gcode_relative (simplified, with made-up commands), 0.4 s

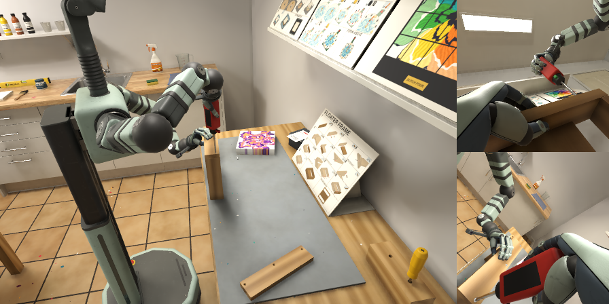R 388 -184 400, 3 15 -99, 24 96 16, 25, tips -17 18 96, 18 50 103, 6 61 104, -12 61 102. L 406 -73 231, 38 -92 -3, -5 2 -100, 12, tips 12 -26 104, 14 -50 105, 3 -51 105, -10 -52 102. Base. Camera 107 -1084 816, 31 79 -53, 92 -40 -7

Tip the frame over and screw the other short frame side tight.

T1 G91 G1 X0.3 Y-0.5 Z25.9 A0.0 B0.0 C0.0 S11.7
T2 G91 G1 X0.5 Y-0.8 Z-0.4 A0.0 B0.0 C0.0 S0.0
